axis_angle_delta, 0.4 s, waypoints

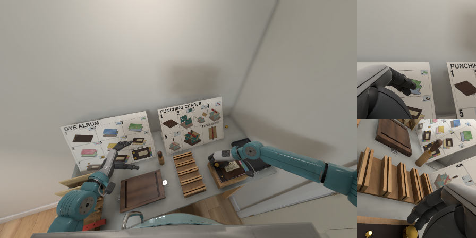R 371 -223 75, 0 -1 -100, 36 93 -1, 27, tips 15 26 124, 24 67 126, 7 69 126. L 360 191 230, 49 -60 -63, -87 -39 -31, 96, tips 15 12 123, 21 -106 124, 4 -106 125. Base. Camera 101 -3 715, 70 -2 -72, -3 -100 0

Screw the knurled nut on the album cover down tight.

right position: 0.0 0.1 0.0; rotation: 0.00 0.01 1.00 43.8; gripper: 2.7; thumb: 0.0 0.0 0.0; index: 0.0 -0.2 0.0; middle: 0.0 0.0 0.0
left position: -0.1 0.0 0.0; rotation: -1.00 -0.04 -0.04 0.4
base: 0.0 0.0 0.0
